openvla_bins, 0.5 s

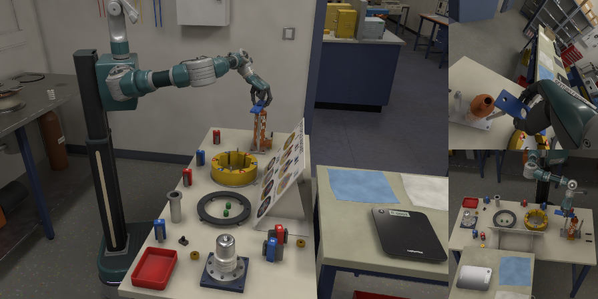R 166 -211 1594, -1 90 44, 93 17 -32, 35, tips 15 20 124, 24 70 126, 6 70 125, -10 43 55, -22 42 51. Base. Camera 1601, 0 -89 -46

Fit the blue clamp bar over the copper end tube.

140 103 187 128 98 112 52 128 128 128 128 128 128 128 128 128 128 128 128 128 128 128 128 128 128
